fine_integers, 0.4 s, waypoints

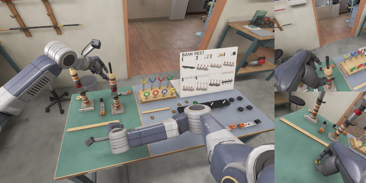R 420 54 25, 0 17 -99, 100 0 0, 4, tips 15 33 124, 16 60 125, 6 44 69, -10 40 60, -21 39 55. L 620 29 281, 0 -47 -88, -100 0 0, 26, tips 15 -18 125, 15 -75 126, 6 -43 74, -10 -40 66, -22 -39 59. Base. Head -12 45. Camera 114 -17 652, 69 -15 -71, -21 -98 0
41991,5417,2504,-21353,-21292,-1851,364,1504,3324,12434,1559,5969,12540,644,4406,6874,-953,3990,6041,-2050,3916,5476,61997,2850,28073,19478,-19508,4872,2631,1519,-1808,12460,1529,-7535,12600,593,-4342,7403,-1001,-3985,6595,-2155,-3903,5905,0,0,0,-2080,7870

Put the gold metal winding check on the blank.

43097,4348,9497,-21344,-21308,-1845,0,1607,4122,12230,1656,5291,12336,647,4413,6484,-958,3998,5803,-2060,4020,5234,61979,10586,32604,19466,-19512,4867,2665,1495,-1782,12461,1521,-7512,12601,581,-4372,7384,-1009,-3994,6513,-2135,-3877,5918,-4,-3,3,-2078,7869
